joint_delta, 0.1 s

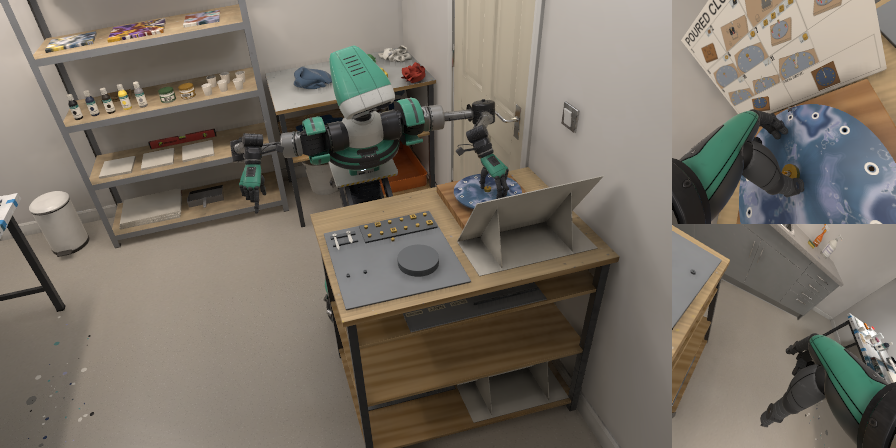R joints 118 106 -71 121 83 -90 32, 400 -475 177, -1 0 -100, 94 -35 0, 70, tips 15 -12 123, 16 102 125, 6 44 74, -10 40 66, -22 39 60. L joints 88 85 -61 119 66 -80 54, 516 376 79, -1 -1 -100, -94 -35 1, 73, tips 15 1 124, 24 -87 125, 6 -87 125, -10 -40 66, -21 -39 59. Torso joints 158. Base. Camera 2097 -417 1246, -80 10 -59, 21 97 -12

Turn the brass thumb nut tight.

R500500500500500500500499t500500500i500503499m500500500r500500500l500500500 L498513501501507508491496t497495500i500500500m500500500r500500500l500500500 B500500500
